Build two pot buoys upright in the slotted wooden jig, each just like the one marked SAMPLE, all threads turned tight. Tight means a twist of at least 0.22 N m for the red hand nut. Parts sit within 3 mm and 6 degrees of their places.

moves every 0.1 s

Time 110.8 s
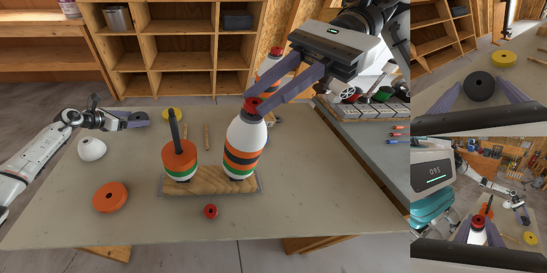C546 R522545312422556470464499593037e608553283 L424619391544556570585500447108e393579268 E500546

L500499500500500500468
L500500500
hold
hold
hold
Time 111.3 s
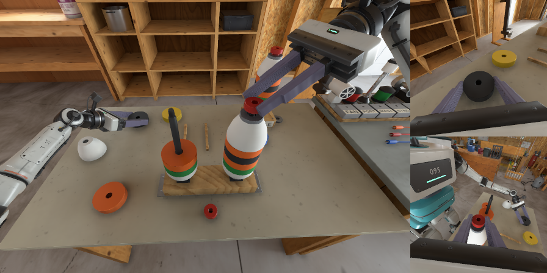C546 R522545312422555470464499593037e608553283 L424619391544556570585500447089e393579268 E500546

hold
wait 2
R500501500500500499521 L500488500
L501474500e495495500
L505461500500501500500
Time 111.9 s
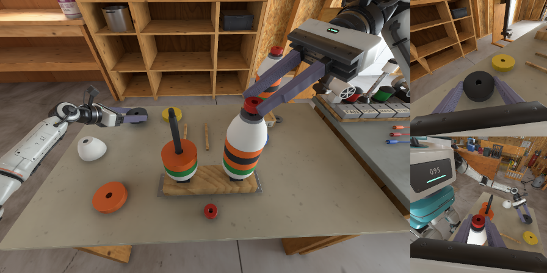C546 R522545312422556470464500593037e608553283 L425611391544556570585500447089e392578268 E500546

L510454500500503500500
L517451500500506500500
L525451500500508500500
R500496500501499497500 L530452499500509500500
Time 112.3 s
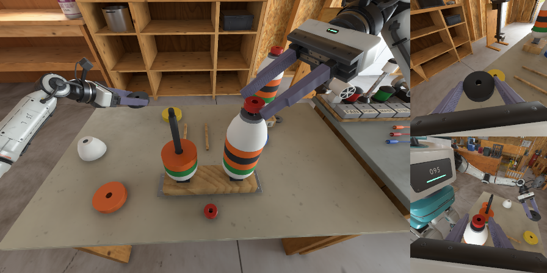C546 R522545312423557470464500593058e607553283 L433590391550556566580500439089e390571272 E500546

R500493500503499493500 L531453495500510500500
R499493500504499489500 L530455487500510499500
R500496500505499487500 L528458478500509499500
R500498500506499485500e495472507 L526462470500508500500
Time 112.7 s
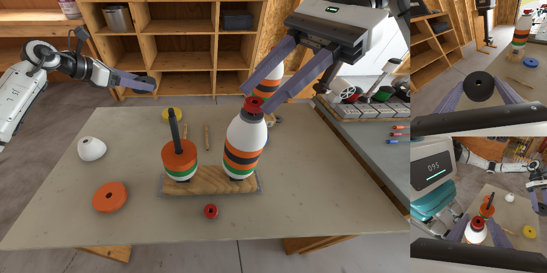C546 R522543312432568472462500593058e604546287 L444573385558556559571500430089e391564277 E500546

R501501499507498484500e495468506 L525464465500508500500
R501502500507498484500e495468504 L524467461500507500500e494494497
R501502500507498485500e494468503 L522469459500507499500e490494493
R501502500507498485500e492469502 L521472456500507499500e488494491
